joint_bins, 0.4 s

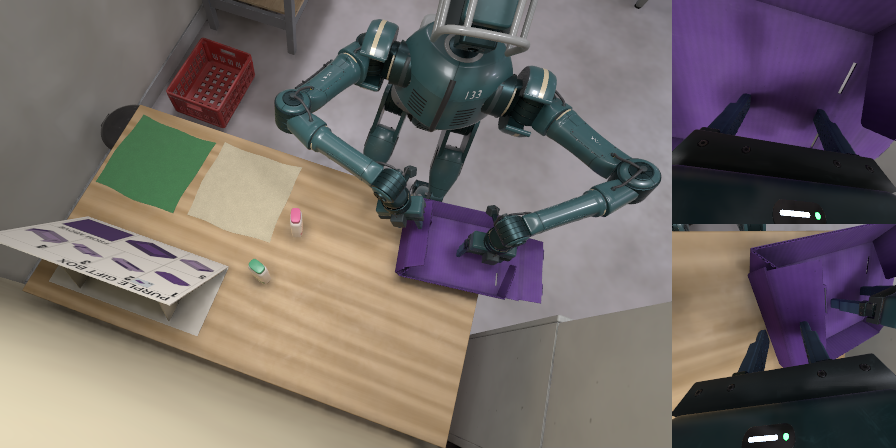R joints 99 26 -90 96 -69 71 -118, 441 19 907, -5 43 -90, -10 90 43, 44. L joints 112 51 -115 109 -80 78 -120, 439 234 835, 1 0 -100, -11 99 0, 89. Torso joints 250. Base. Camera 867 -98 1883, -34 -6 -94, -32 94 5

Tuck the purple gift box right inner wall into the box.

124 121 123 124 121 125 131 96 127 128 128 128 128 128 128 206 128 128 128 128
